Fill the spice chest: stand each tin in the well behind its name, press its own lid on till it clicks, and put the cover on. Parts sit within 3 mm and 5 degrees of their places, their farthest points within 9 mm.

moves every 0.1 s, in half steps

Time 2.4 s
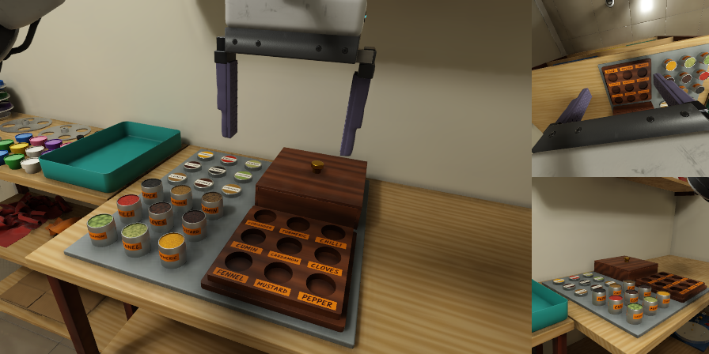C528 R506532324500600500404500529110e422507335

R500500500500500500460
R494508508500500500460
R488522520500500500460
R475544539500502500500
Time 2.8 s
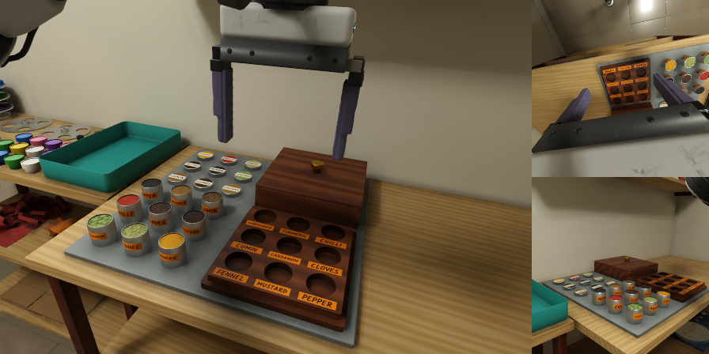C528 R504536327500600500404500529103e421509335

R465562557
R456572567500500500470
R456574567500500500500e446550499
R456574567500502500500e442526483
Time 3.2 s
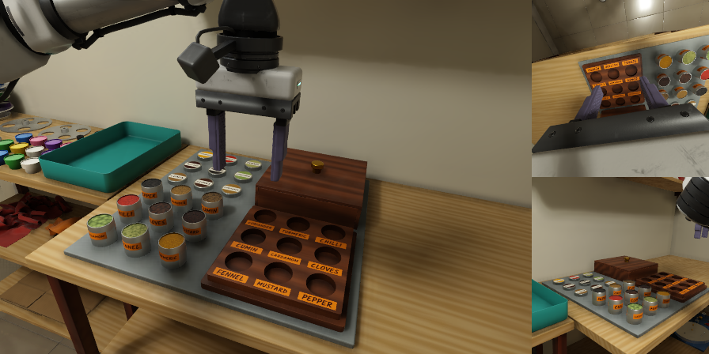C528 R496549339501600500404501530066e410521337

R456572567e446528483
R456574567e454534487
R456576569e458520481
R456574569500502500500e464522483
